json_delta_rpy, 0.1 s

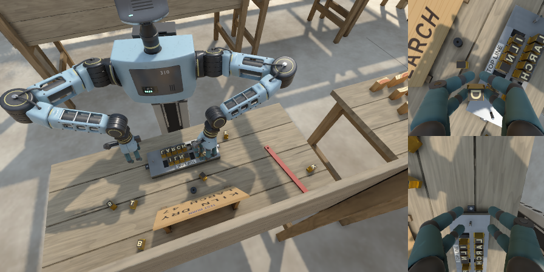R 313 -149 980, 0 0 -100, -98 -21 0, 41, tips 19 -29 131, 19 29 131, -19 29 131, -19 -29 131. L 352 154 976, 21 -27 -94, -80 -60 -1, 6, tips 19 13 128, 19 -10 127, -19 -20 130, -19 20 130. Base. Camera 780 124 1791, -54 5 -84, 11 99 -1

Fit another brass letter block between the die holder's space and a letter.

{"left": {"position": {"x": -6.1, "y": -9.4, "z": 0.1}, "rotation": {"roll": -0.2, "pitch": -0.2, "yaw": -4.7}, "grip": 0.05}}
